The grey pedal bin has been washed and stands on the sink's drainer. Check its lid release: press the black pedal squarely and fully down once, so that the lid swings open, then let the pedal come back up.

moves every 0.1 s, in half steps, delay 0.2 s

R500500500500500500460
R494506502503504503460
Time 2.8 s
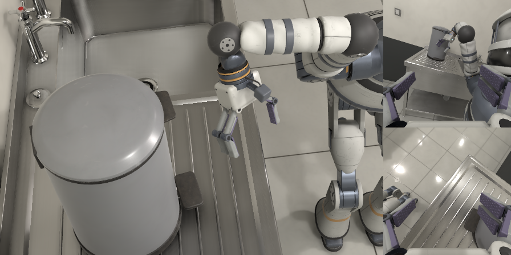C553 R508774445522590462426490433120e561736478 L631760466400507494492469595120e730781516

R485516504504508507460
R475528508507516515500
R465536508511522520460e520526471
R452544508511526522460e516540453
R443550506511526522460e508546447
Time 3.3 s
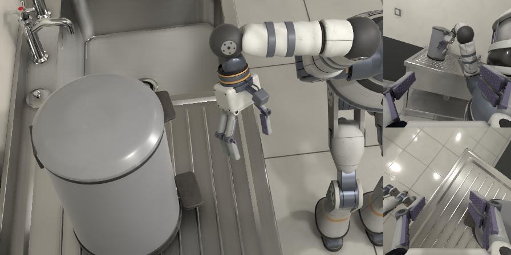C553 R505778446514592464422487438081e562737477 L631760466400507494492469595120e730781516

R433554504509526524460e500542453
R428552500510526525460e494538458
R424546496508526525460e488536463
R426538491506524523460e482534466
R436528488504518517460e481530471
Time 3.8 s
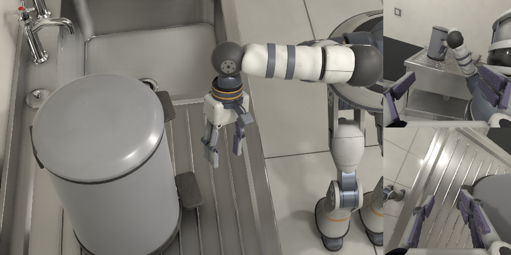C553 R489790447487595472414475456040e563747465 L631760466400507494492470595120e730781516

R451518491503514513500
R469510494502508509500
R486504496499504506500
hold
hold
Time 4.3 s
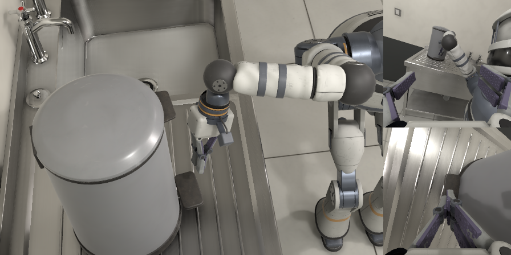C553 R479795445476594476412468464000e559752461 L631760466400507494492470595120e730781516

hold
hold
R490514490
R480528482
R470544476
R468550474
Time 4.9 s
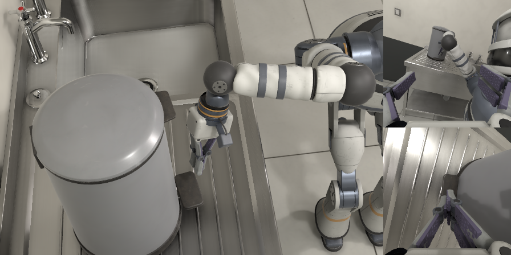C553 R478796444475594475413467464000e559752460 L631760466400507494492470595120e730781516

R475554479
R483552486e485528481
R489546493
R496540495
R499538498
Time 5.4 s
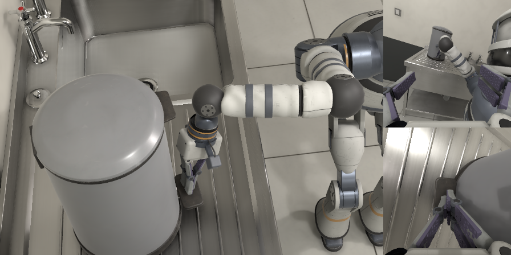C553 R472808439475594476413467464000e554757457 L631760466400507494492469595120e730781516

R499548498
R499552498
R499552498
R499546498
R499540498
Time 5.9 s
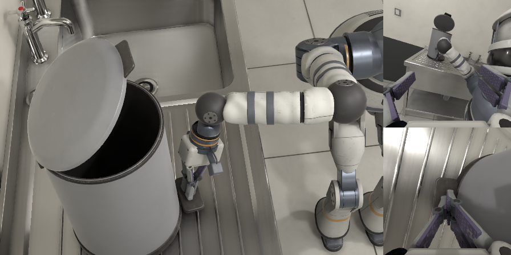C553 R472813439473593475413465464000e554760455 L631760466400507494492469595120e730781516

hold
hold
hold
hold
R499516498
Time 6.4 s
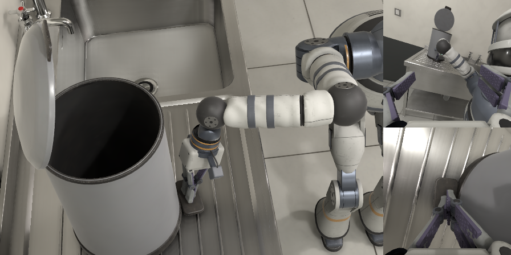C553 R472815439472593476414465464000e555761454 L631760466400507494492470595120e730781516

R499504498
R499488498
R499472498e494490505
R500458500
R503452500
R509446505
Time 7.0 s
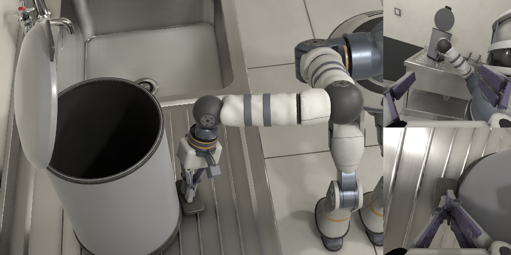C553 R471813439475594476413467464000e553759455 L631760466400507494492470595120e730781516

R520436512500500500540
R542430522500500500540
R562428534500500500540e554474525
R580434543502500499540e571480527
R588444550502500499540e577486530
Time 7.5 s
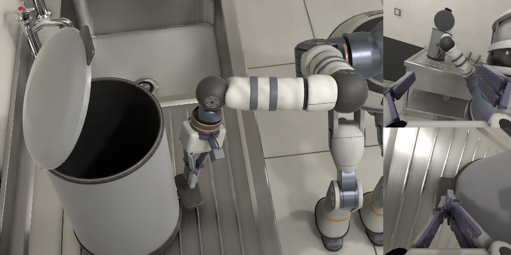C553 R477798442475593475413467464001e560753460 L631760466400507494492470595120e730781516

R579458546502500499540e567494525
R565472537502500499540e550510510
R538486521502500499540e526514500
R518498509503500497537e509512495
hold
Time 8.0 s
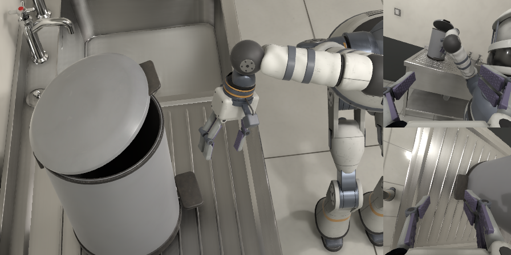C553 R494787452474593475413466465095e574752464 L631760466400507494492470595120e730781516

hold
hold
hold
hold
hold
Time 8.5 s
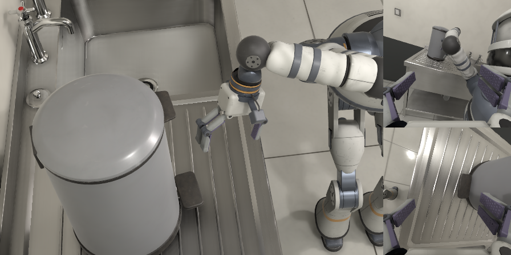C553 R495787452475594476413467464120e574753464 L631760466400507494492470595120e730781516

hold
hold
hold
hold
hold
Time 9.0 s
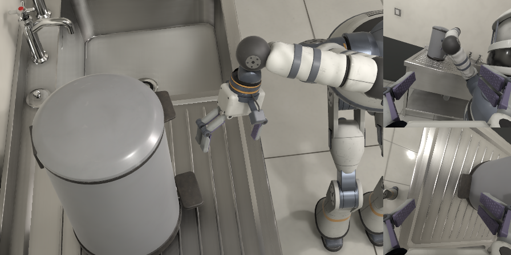C553 R495787452475594476413468464120e574753464 L631760466400507494492470595120e730781516

done
